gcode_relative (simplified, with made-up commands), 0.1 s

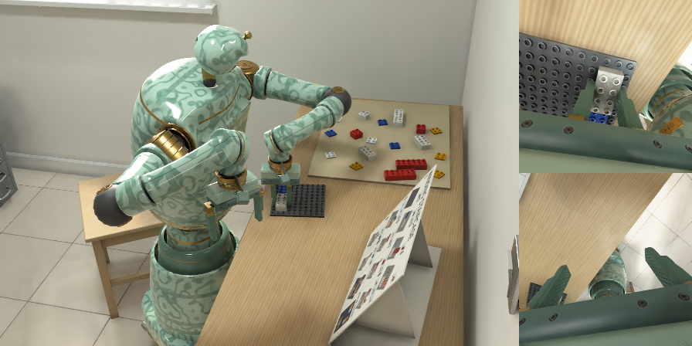R 403 -411 234, 1 0 -100, -55 -83 -1, 110. L 348 -26 23, 0 0 -100, -95 -32 0, 31. Base. Camera 971 -1417 1144, -37 74 -56, 91 42 -5

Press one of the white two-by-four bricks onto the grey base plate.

T2 G91 G1 X0.1 Y0.0 Z5.1 A0.0 B0.0 C0.0 S19.6
